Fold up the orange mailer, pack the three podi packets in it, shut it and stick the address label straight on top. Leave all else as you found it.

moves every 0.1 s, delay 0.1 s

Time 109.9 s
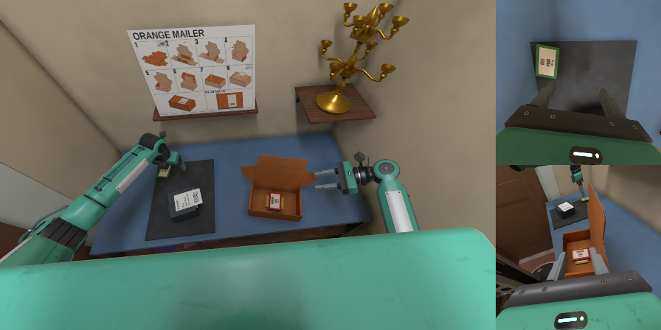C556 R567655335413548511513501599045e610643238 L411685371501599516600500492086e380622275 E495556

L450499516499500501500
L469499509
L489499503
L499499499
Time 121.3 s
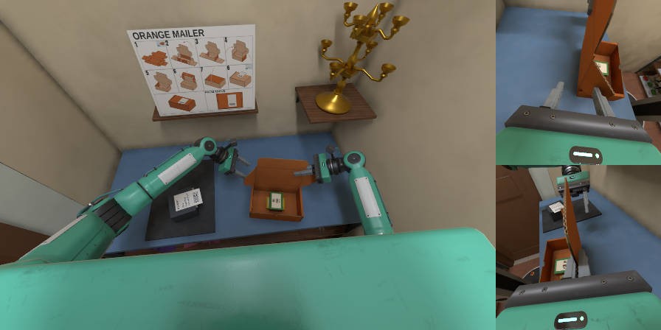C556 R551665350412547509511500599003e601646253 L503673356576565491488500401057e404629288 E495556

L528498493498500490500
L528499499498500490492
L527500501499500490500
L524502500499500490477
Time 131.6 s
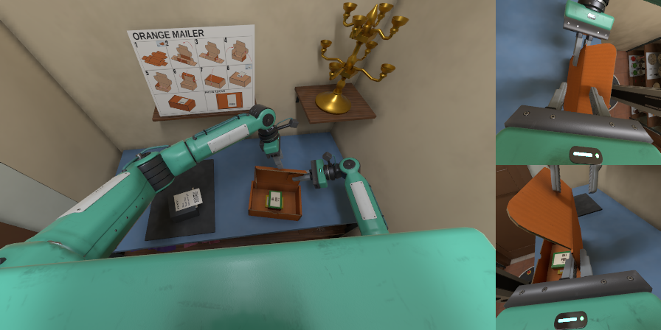C556 R551674350412547510511499599008e600647252 L534653354539589477486481403046e435608316 E495556

L498521493491500502496
R500499500 L498518495491500502500
L498514496492500502493
L498511496493500501500
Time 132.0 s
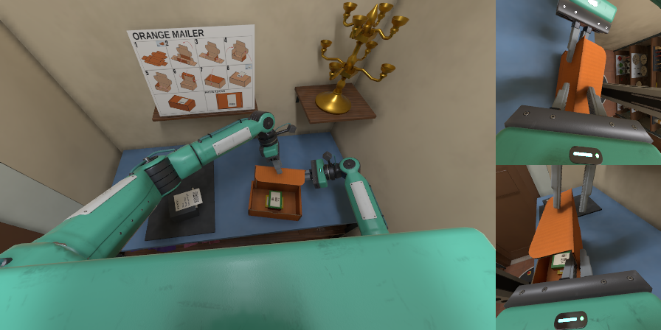C556 R551674350412547510511499599008e599647252 L534659352537585464487466407036e439610314 E495556

L498509496495500501500
hold
R500499500499501500540
R504497501498501500540
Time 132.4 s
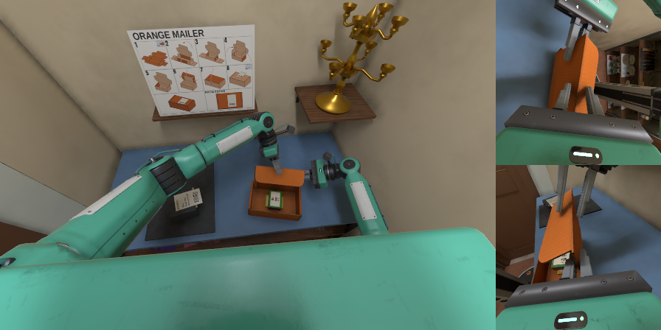C556 R551674350412547510511498599008e599647252 L534661351537582457487458410030e443610315 E495556

R509494500498501500534
R519488498
R529483495
R534481494
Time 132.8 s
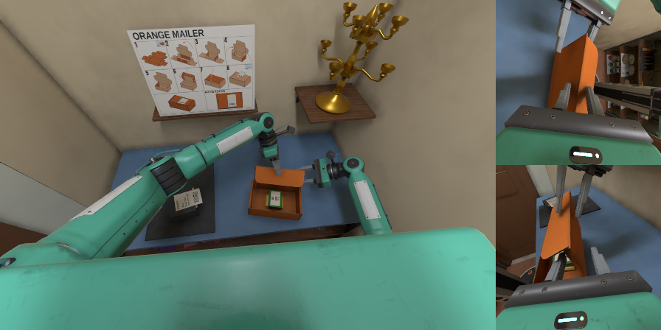C556 R556672350413547510512500599050e602646252 L534661350536582456487458410030e443610314 E495556

R533483498500500499540
R522494517499500496500
R510507536497499494500
R501516546496498492500
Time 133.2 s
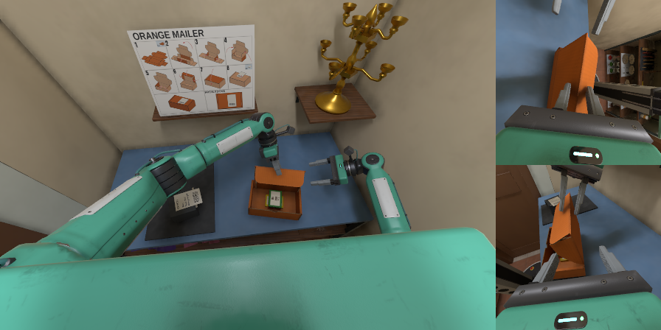C556 R568666352414549511512500599090e609642254 L533661351536582456487458410030e442610315 E495556

R496520545496499491500
R484526532496499491500
R472532517497499491500
R465535507497499491500
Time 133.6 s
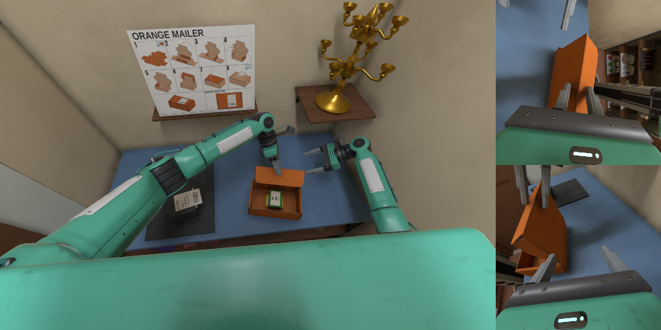C556 R567675368419559505510505599090e606639273 L533661350536582456487458410031e442610314 E495556

R463535504497500491500
R462535503497500491500
R462536501496499491500
R463533495496499491500
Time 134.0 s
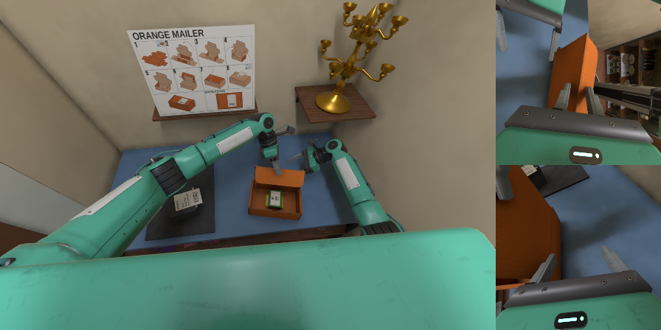C556 R552690371427568501510509599090e597640279 L533661350536582456487458410031e442610314 E495556

R465529489497499491500
R477518490
R491506495500500498500
hold
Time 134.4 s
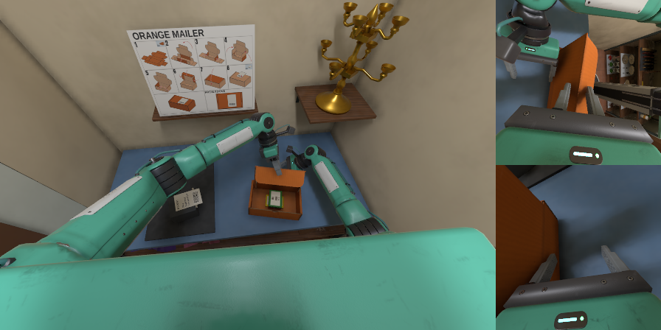C556 R539702368435576496509512599090e590642281 L534661350536582456487458410031e443610314 E495556

R500500499
hold
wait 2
R500500500
hold
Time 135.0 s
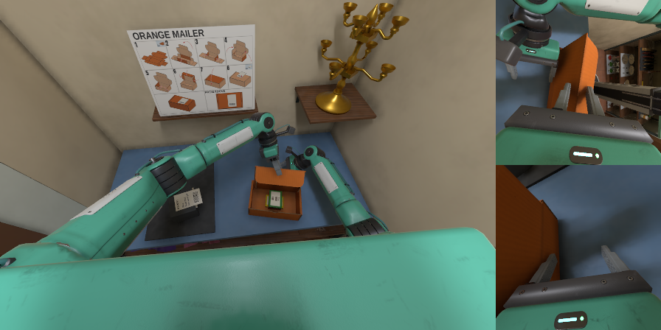C556 R539702368435576496509512599090e590642281 L534661350536582456487458410031e443610314 E495556

hold
hold
L497508492510500499500e482505496
L496510484518500498500
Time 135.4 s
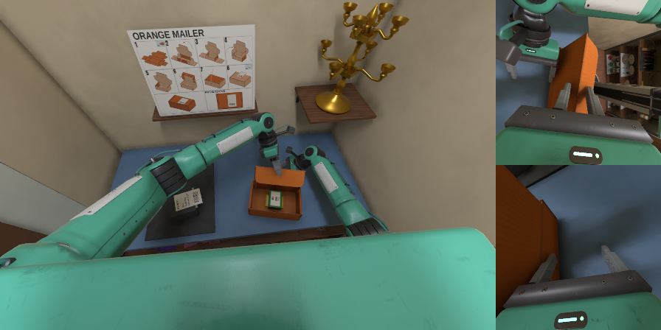C556 R540703368435576497509512599090e589642281 L534661350536583457487458410031e443610314 E495556

L494512478522500497500
L494513479523499497500
L494515481523499497500
L495516482522500497500
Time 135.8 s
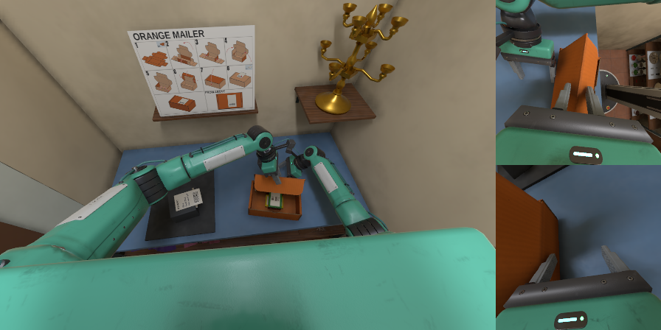C556 R540703369435576497509512599090e589642281 L532664342540590482486487402030e429615311 E495556

L495517484522501497500
L496516484522500497500
L496518484522500497500
L497518485522500497500
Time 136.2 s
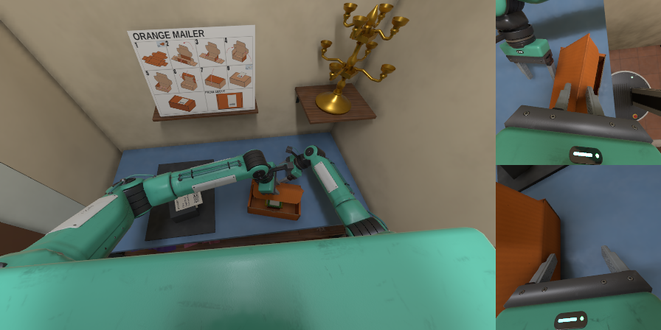C556 R540703368435576496509513599089e590642281 L531670334544589509486517402030e419621303 E495556

L497518487522500497500
L497519488521500497500
L498520490521500496500
L498520491521500496500
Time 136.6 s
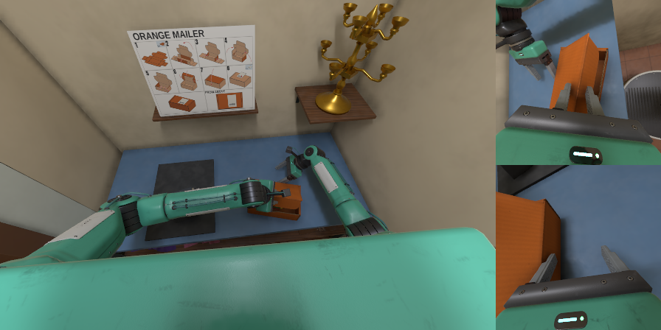C556 R540703368435576496509512599089e589642281 L530677328548581534487545411030e413628293 E495556

L498520492522500497500
L498519494521500497500
L499513496514500498500
hold
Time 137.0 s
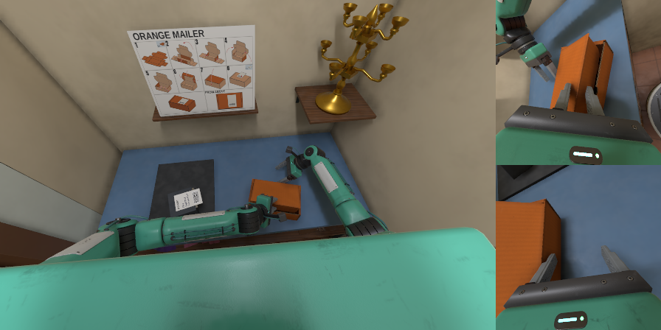C556 R540703369435576497509512599089e590642281 L529685325552566554490568427030e410637280 E495556

hold
hold
L499502499500499502500
L499505496499499504510
L499508492490497507500
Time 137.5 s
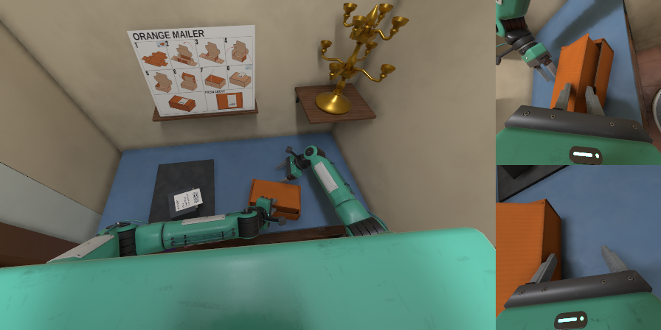C556 R540703368435576496509513599089e589642281 L529686325551565556490569429030e410639277 E495556

L498510489481495510516
L498510487475494513500e522492525
L497510487474494516500
L497509489475495517500
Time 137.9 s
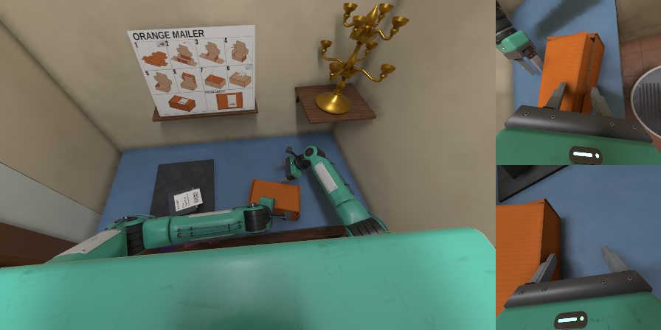C556 R540703368435576496509513599090e590642281 L529689321538582542486550415050e416638282 E495556

L498508492479496515500
L499509494485498511500
L499509496492499506500
L499506498
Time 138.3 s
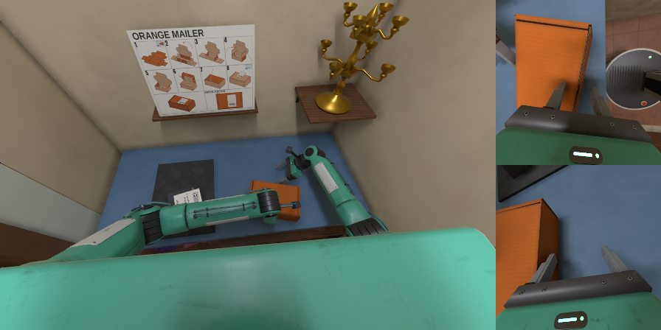C556 R539703368435576496509513599090e589642280 L528693318518597518485520403050e427635289 E495556

hold
L498503499499500500500
hold
hold
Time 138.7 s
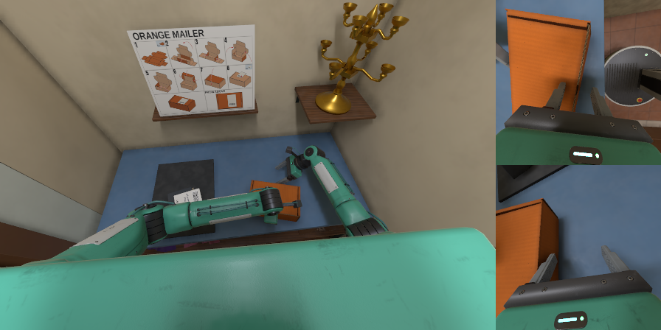C556 R540703368435576497509512599090e589642281 L528694318516598515485518403050e429635290 E495556

hold
Re506496505
R498499499e517490508
Re523486511
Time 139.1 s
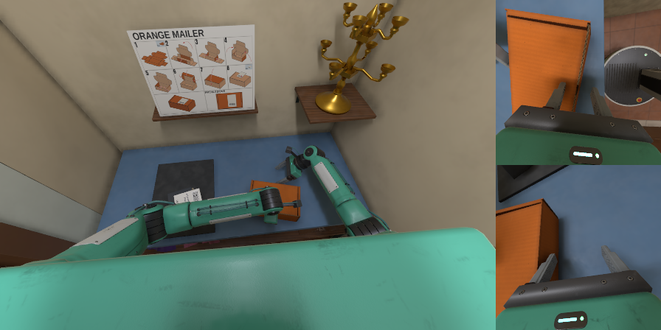C556 R539703368435576496509512599090e590642281 L528694318516598515485518403050e429635290 E495556

Re523485512
R499499498e522485512
Re520484513
R499499498e516486512
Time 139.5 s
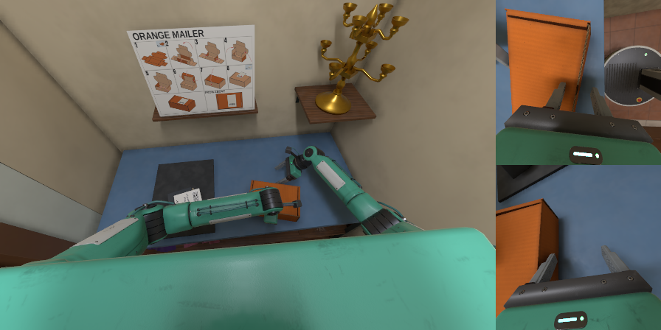C556 R539703368435576497510512599090e600636285 L528694318516598515484518403050e429635289 E495556

Re508491509
R500499499499500500500
R499498499
hold
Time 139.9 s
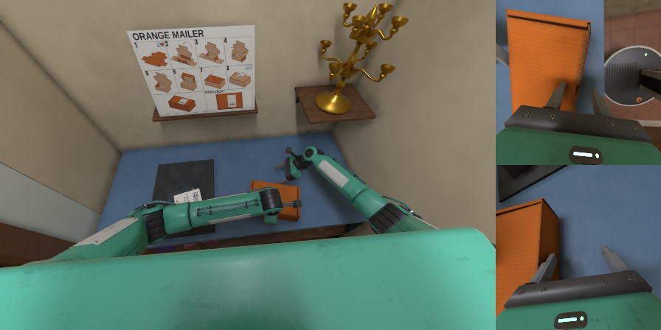C556 R539703368435576496510513599090e605632288 L528694318516598515485517403050e428635289 E495556

hold
R481493503495502506460 L494483497498488499483
R462486506490505512460 L489463495497475498500
R451480507487506515460 L482453492498469496500
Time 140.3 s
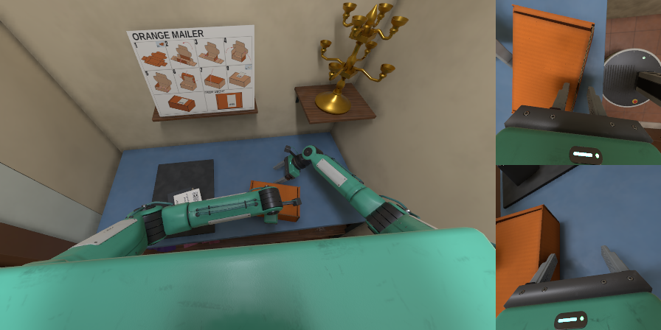C556 R534701369431572494511518598078e603633288 L526690317515598515495516401033e427635289 E495556

R454479504487507515478 L473458489498469497500
R455476502487507515500 L463471484498468497500
R457475499487507515500 L456484482498468497500
R457473498487507515500 L452493481498469497500
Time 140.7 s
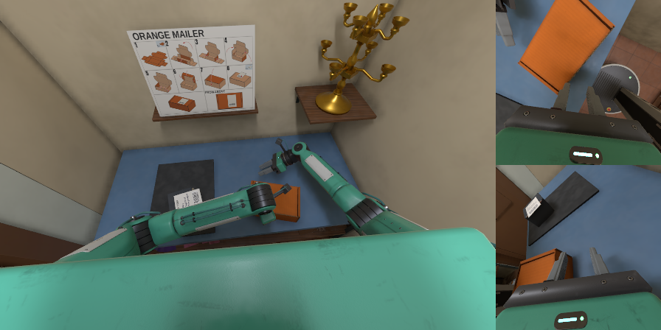C556 R516693371416554490514539591045e591635292 L515675312512598518539512409033e422639282 E495556

R457474495487506514500 L450496481498469497500
R457475487484504505500 L450497481498468497500e467506464
R458478477480502496500 L450497481497468498500
R458480472478501492500e494498505 L451497481497469498500
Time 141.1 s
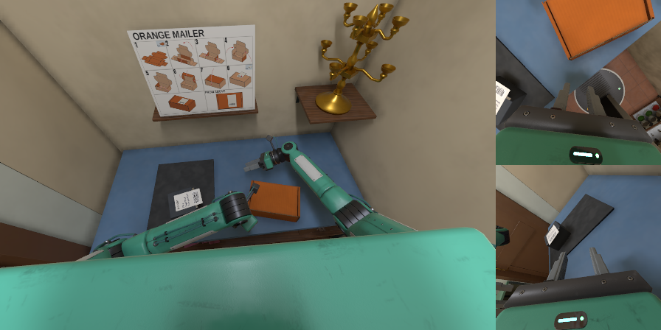C556 R498683368409540487515559579045e582638292 L495673305508598519576507435033e408643266 E495556

R459483470478501491500 L451498481498469498500
R458487470478500491500 L451498481498469498500
R456491469477500491500 L454498482498471498500
R456495470478500491500 L471498488499482498500
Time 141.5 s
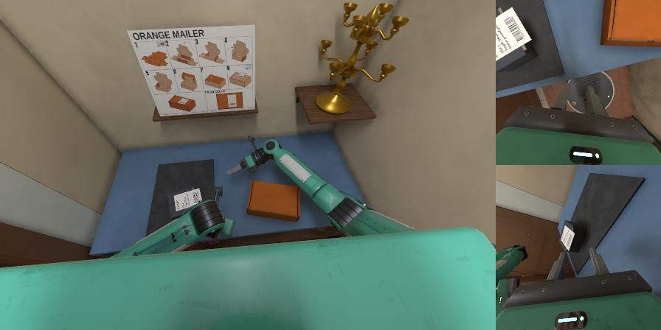C556 R480677357415545474525579556045e578638294 L475672298503598517596502474033e395643249 E495556

R456498469478500491500
R458500470478500491500
R461499472479500492500 L502500500
R475498482487500495500
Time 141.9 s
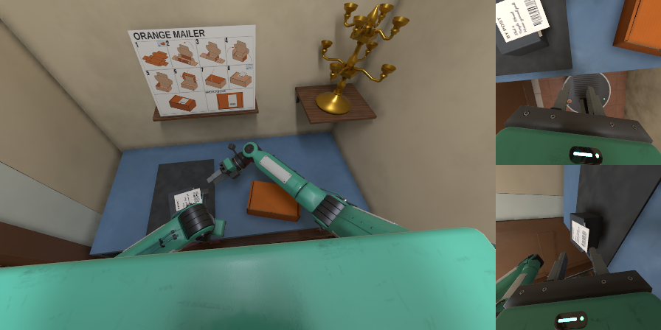C556 R462676345420545460536589529045e567637297 L470672296503599517599500484033e391642242 E495556

hold
R501499498
R502499498500500500500
hold
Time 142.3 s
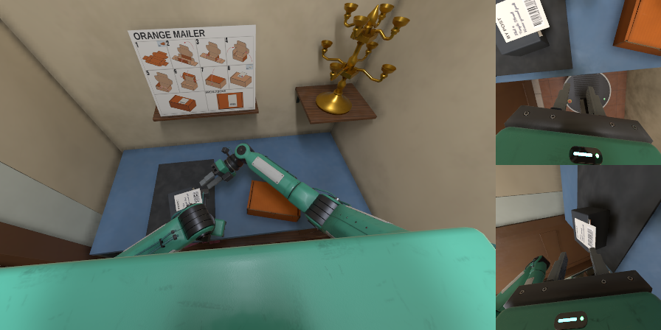C556 R458676342422544456539590522045e561637297 L470672296502599517599500484033e391642242 E495556

hold
hold
hold
hold
